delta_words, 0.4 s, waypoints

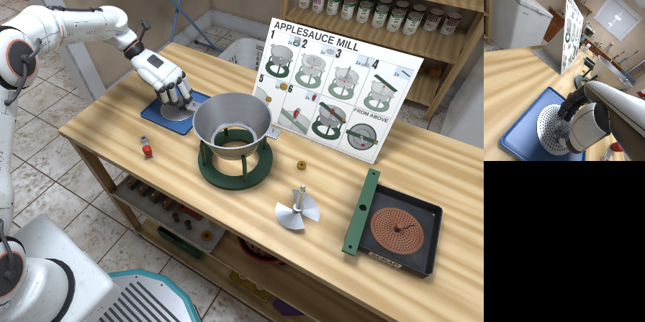R -241 698 793, 5 100 -2, 89 -5 -45, 30, tips 22 41 176, 34 92 178, 8 92 178, -14 57 94, -30 55 84. Base. Camera 729, -3 79 61, 100 3 0

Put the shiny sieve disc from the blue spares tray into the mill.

R right 0 cw 1 close 16t500507501i500491501m500491500r500500500l501500500 B500500500
